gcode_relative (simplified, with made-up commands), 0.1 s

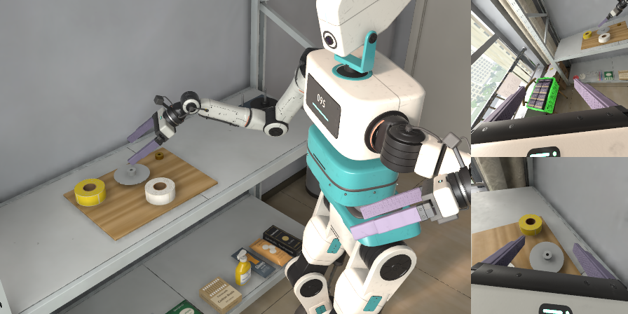R 608 -455 869, 79 -9 -61, -12 -99 0, 127. L 274 472 1226, 79 -35 -50, -57 -73 -39, 128. Base. Camera 727 1168 1904, -24 -80 -56, -96 29 0

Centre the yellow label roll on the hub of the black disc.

T1 G91 G1 X22.2 Y10.6 Z-5.9 A0.2 B0.0 C2.0 S126.9
